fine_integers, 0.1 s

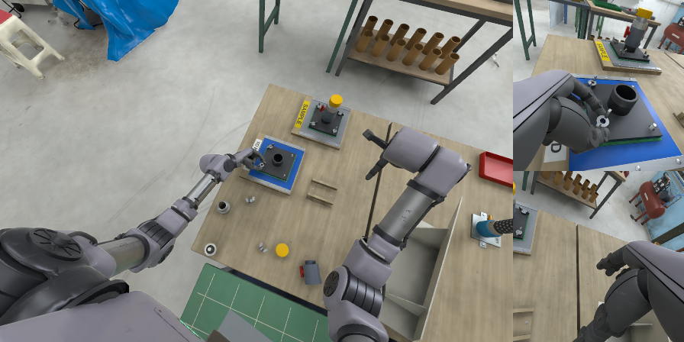R 621 -128 317, -13 -4 -99, 94 -33 -11, 96, tips 15 -12 123, 26 105 124, 5 106 125, -16 106 122, -40 102 103. L 510 221 61, 18 -70 -69, -94 -32 8, 2, tips 15 -38 124, 22 -66 125, 5 -44 67, -12 -42 59, -27 -39 54. Base. Camera 206 32 924, 30 21 -93, 57 -82 0
62090,-12826,31692,-25143,-17973,1940,9600,1501,-1208,12305,2592,10545,12443,500,10634,12532,-1610,10620,12173,-3973,10203,10318,50990,22103,6090,20479,-14135,8045,240,1513,-3762,12358,2217,-6608,12530,500,-4396,6660,-1161,-4184,5910,-2750,-3923,5368,0,0,0

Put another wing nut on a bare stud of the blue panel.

62099,-12813,31698,-25142,-17974,1935,9600,1499,-1201,12307,2591,10539,12445,500,10631,12533,-1610,10615,12175,-3972,10200,10320,50975,22104,5129,20822,-14384,7816,0,1611,-4049,12260,2212,-6266,12445,500,-4395,6670,-1163,-4182,5919,-2753,-3929,5370,-7,-7,-3
